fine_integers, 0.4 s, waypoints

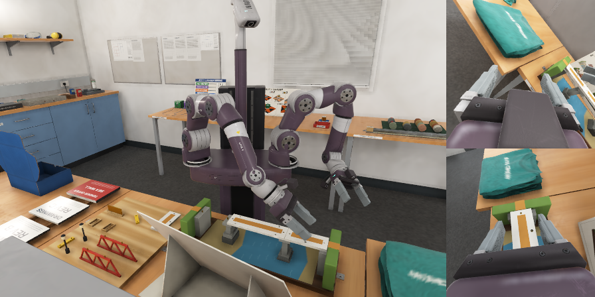R 437 230 133, 27 74 -61, 94 -34 0, 71. L 221 443 108, 89 22 -41, 38 -86 36, 94. Base. Camera 1144 71 651, -93 -12 -35, -12 99 -3
43653,23039,13343,-19984,-14001,-9812,7054,22097,44345,10765,24356,8102,16578,9400,0,0,0

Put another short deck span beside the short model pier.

43680,22969,13352,-19976,-13993,-9815,7054,22118,44271,10796,24393,8088,16579,9400,-2267,5369,-25
